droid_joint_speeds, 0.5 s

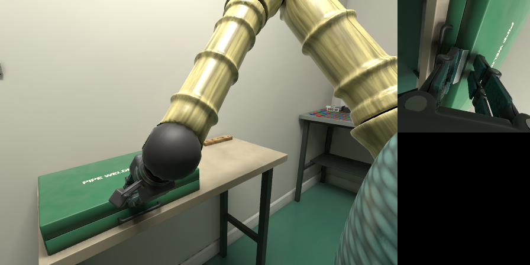R joints 144 18 53 139 -108 -72 43, 580 -32 877, 73 -19 -66, 64 -17 75, 27. Torso joints 405. Base. Camera 202 214 1142, 59 -76 -28, -79 -61 -2

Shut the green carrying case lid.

[-0.03, -0.03, -0.01, 0.03, -0.09, -0.05, 0.09, 0.76, 0.000, 0.000, 0.000, 0.000]
